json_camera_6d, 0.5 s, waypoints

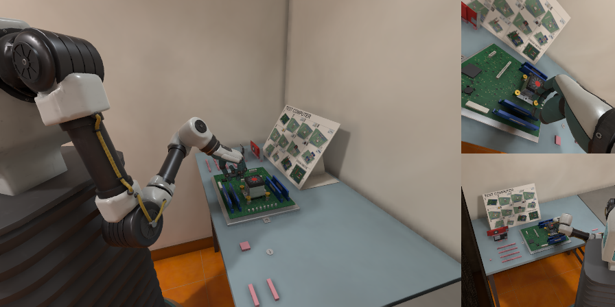R 11 84 759, 13 91 40, 97 -19 13, 13, tips 15 32 124, 24 62 126, 6 60 125, -10 41 66, -21 39 59. Base. Camera 510, -6 -91 -41
{"arm": {"position": [0.011, 0.084, 0.759], "rotation": [-0.191, -0.371, 0.909, 0.973, -0.192, 0.127], "gripper": 0.013, "thumb": [0.015, 0.032, 0.124], "index": [0.024, 0.062, 0.126], "middle": [0.006, 0.060, 0.125], "ring": [-0.010, 0.041, 0.066], "little": [-0.021, 0.039, 0.059]}, "base": [0.000, 0.000, 0.000]}

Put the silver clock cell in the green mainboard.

{"arm": {"position": [0.011, 0.084, 0.760], "rotation": [-0.191, -0.372, 0.908, 0.973, -0.192, 0.126], "gripper": 0.070, "thumb": [0.015, -0.012, 0.123], "index": [0.016, 0.105, 0.124], "middle": [0.006, 0.042, 0.077], "ring": [-0.010, 0.041, 0.066], "little": [-0.021, 0.039, 0.060]}, "base": [0.000, 0.000, 0.000]}
